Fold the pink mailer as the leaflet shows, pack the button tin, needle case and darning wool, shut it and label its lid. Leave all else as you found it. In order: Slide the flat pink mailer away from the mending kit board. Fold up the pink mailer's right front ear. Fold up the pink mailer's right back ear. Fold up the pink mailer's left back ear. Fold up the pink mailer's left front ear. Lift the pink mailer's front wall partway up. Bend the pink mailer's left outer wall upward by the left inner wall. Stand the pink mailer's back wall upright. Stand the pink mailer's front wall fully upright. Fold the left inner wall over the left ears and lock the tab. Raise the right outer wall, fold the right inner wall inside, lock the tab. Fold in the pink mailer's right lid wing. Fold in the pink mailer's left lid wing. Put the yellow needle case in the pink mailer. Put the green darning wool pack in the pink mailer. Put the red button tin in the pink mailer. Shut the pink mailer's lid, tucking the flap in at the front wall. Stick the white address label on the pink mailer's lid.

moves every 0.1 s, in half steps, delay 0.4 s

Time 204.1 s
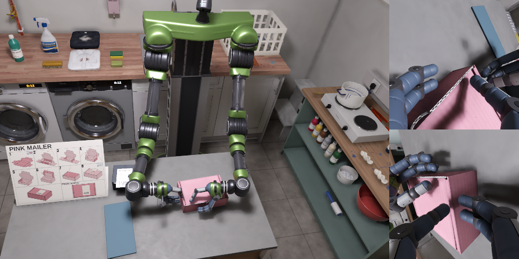C545 R512821450572568514434574488013t500485645i512514647m488515646e468787526 L533823443429561465430441541045t500531645i512470647m488470647e584781541

hold
R475480512499508512500 L500462502t500495500i500504500m500504500
R450460522496516524500 L500428504500498502500i500505500m500505500
R427444534495522535500 L500418504t500494500i500505500m500505500
R419438543495526535500 L498430506498496504500t500494500i500505500m500505500
R416438549498530530500 L491450509498496504500t500495500i500505500m500505500
R414438553500534524500 L477462512498494506500t500496499i500503499m500503499
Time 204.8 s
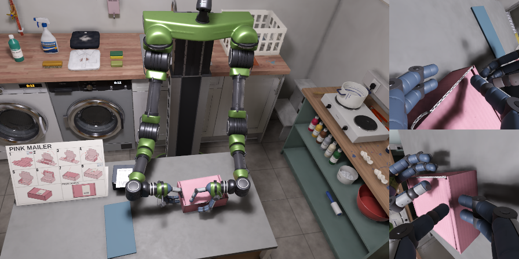C545 R510820451570570512431572489013t500484646i512514647m488515646e468789530 L533820443429561465430441541042t500530646i512471647m488471647e584782541

R413440561501536518500 L445476521499492508500t500490497i500508498m500508498
R411442569503536514500 L412488533499490512500t500497499i500502499m500502499
R414446579503538508500 L387504543497488512500t500495498i500504499m500504499
R417448587500538504500 L374516549497488514500t500505501i500498501m500498501
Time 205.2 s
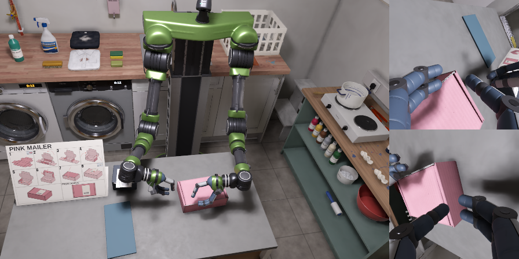C545 R496810457557582500418557499013t500484646i512514647m488515646e465795541 L533809444428559463430440539029t500523646i512477647m488477647e583785544

R421454593498536500500 L370524549497486514500
R425458594498536496500 L370530549497486514500t500504502
R428464598496534494500 L372532549499488514500t500502501
R428468600493534491500 L372532549499488514500
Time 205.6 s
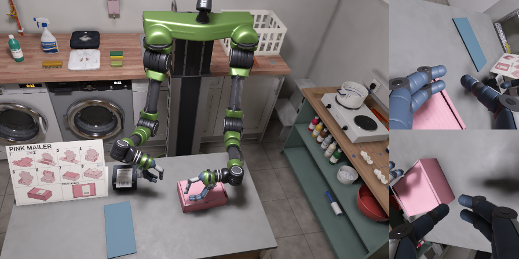C545 R481801468550586489416551518013t500484646i512514647m488515646e463800552 L518807448427555459432436536019t500517644i512481645m488481645e577790553

R428470604491534489500 L372532549497488514500
R434474600489534489500 L370534549497488512500
R454482574491524493500 L370534549497488512500
L377532546499488512500
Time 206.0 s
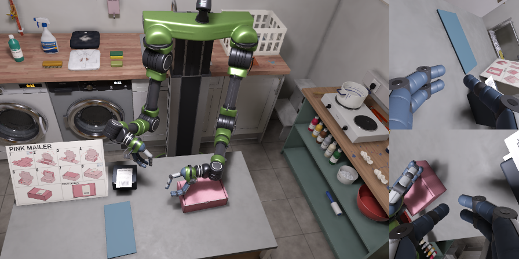C545 R468794483548585477422553534013t500484646i512514647m488515646e464803566 L496812456426549453434431532026t500522645i512479646m488479646e570794561

L414524533499490508500
L455512518
hold
L498498504500500502500
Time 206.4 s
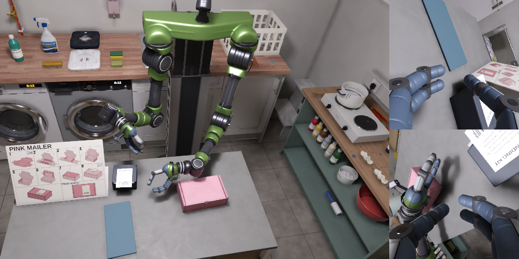C545 R457790498547580464432559544013t500484646i512514647m488515646e469805576 L474817463427542447438427528026t500522645i512479646m488479646e562795565

L502498504
hold
hold
hold
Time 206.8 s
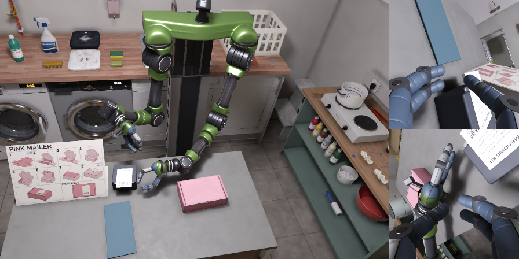C545 R457790498547580464433559544013t500484646i512514647m488515646e469805576 L465820466427541444438426526026t500522645i512479646m488479646e560795566

hold
L502496502
hold
hold
hold
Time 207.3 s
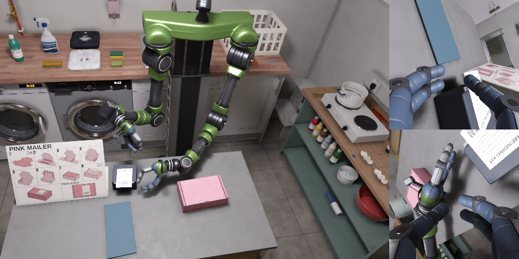C545 R457790498547580464433559544013t500484646i512514647m488515646e469805576 L465820466427540445439425526026t500522645i512479646m488479646e560795566

L476502498
L451504494500502500500
L439504491
L441502493
L450500496
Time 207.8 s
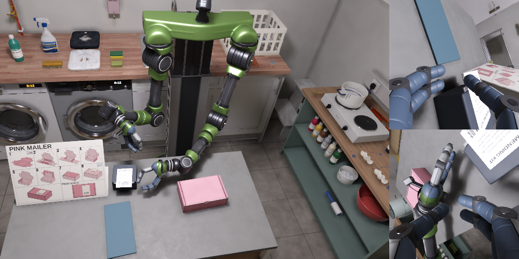C545 R457790498547580464433559544013t500484646i512514647m488515646e469805576 L465820466427540445439425526026t500522645i512479646m488479646e560794565

L456496500
L472496500
hold
hold
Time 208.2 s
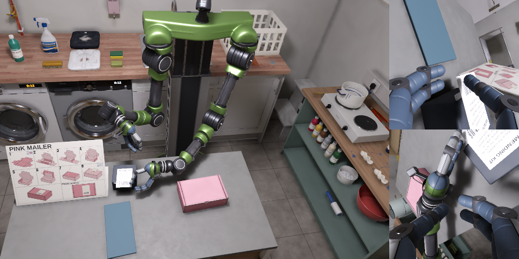C545 R457790498547580464433559544013t500484646i512514647m488515646e469805576 L455821464427540445439425527026t500522645i512479646m488479646e553789560

L500498502
hold
hold
Lt500495500i500504500m500504500
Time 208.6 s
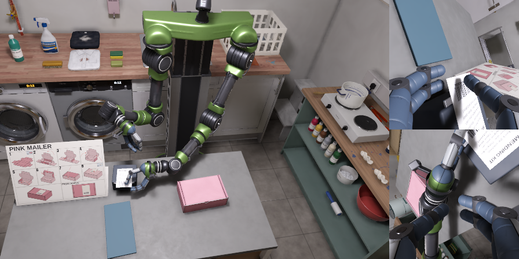C545 R457790498547580464433559544013t500484646i512514647m488515646e469805576 L451821464427540445439425526026t500522645i512479646m488479646e551787558

hold
Li500504500m500504500
Lt500495500i500504500m500504500
Lt500495500i500504500m500504500
Lt500495500i500504500m500504500
Lt500495500i500504500m500504500
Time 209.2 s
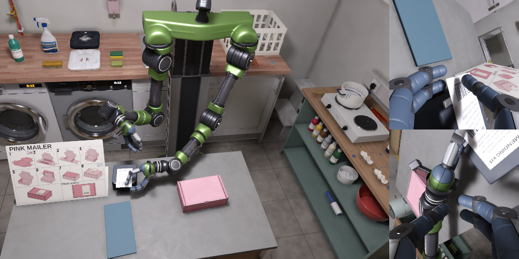C545 R457790498547580464433559544013t500484646i512514647m488515646e469805576 L451821464427540445439425527018t500518645i512483646m488483646e550787558

Lt500495500i500504500m500504500
Lt500495500i500504500m500504500
Lt500495500i500505500m500504500
Lt500496500i500505500m500504500
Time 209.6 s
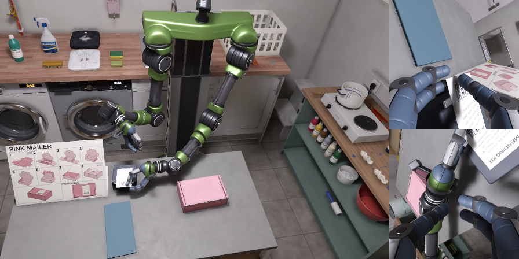C545 R457790498547580464433559544013t500484646i512514647m488515646e469805576 L451821464427540445439425526008t500512645i512487646m488487646e550787558

Li500505500m500505500
Li500504500m500505500
Lt500497498i500501499m500501499
Lt500494497i500503498m500502498
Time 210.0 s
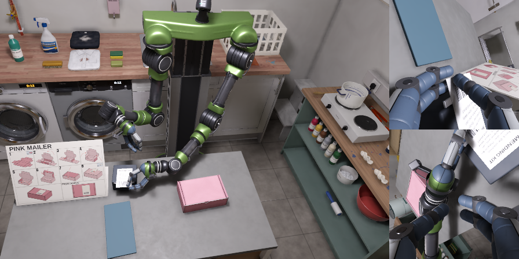C545 R457790498547580464433559544013t500484646i512514647m488515646e469805576 L451821464427540445439425526000t500507645i512492647m488491646e550787558

Lt500495498i500501499
Li500502499
Lm500503499
hold
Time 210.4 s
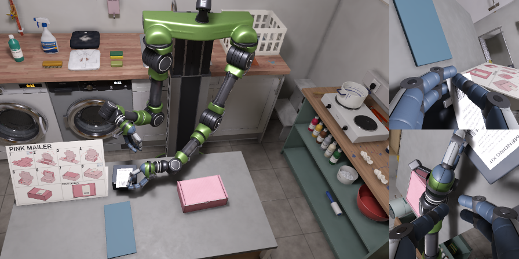C545 R457790498547580464433559544013t500484646i512514647m488515646e469805576 L451821464427540445439425527000t500505645i512495646m488494646e550787558

hold
Lt500496498i500503499
Lm500504499
Lt500495498
Lm500504498
L502492500
L502480494
L503464490
L503450488t500495498i500504499
L503438494i500503499m500502499
L502428498t500497499i500502499m500501500
L502434502
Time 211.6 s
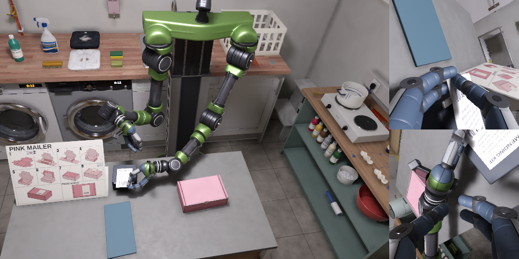C545 R457790498547580464433560544013t500484646i512514647m488515646e469805576 L451820464426540446439425526000t500504645i512495646m488495645e551787558

L502454502
hold
hold
hold
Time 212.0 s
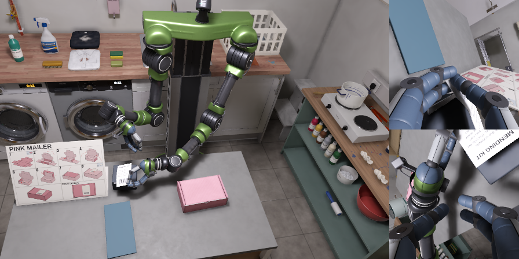C545 R457790498547580464433559544013t500484646i512514647m488515646e469805576 L451809462427540445439425526000t500503645i512495646m488494646e551788559

hold
L546500502496498500500
L591502503494496500500
L627502502494494500500
